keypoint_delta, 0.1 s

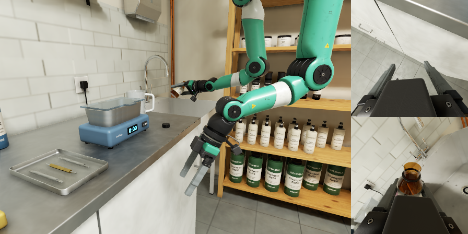R 2 158 1172, -78 20 60, 52 73 44, 55. L 30 334 498, -47 88 -6, -13 0 99, 80. Base. Camera 1160, 0 27 96, 100 1 0

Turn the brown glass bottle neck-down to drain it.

R496500471493535472487492489 L500500500500500500500500500 B500500500
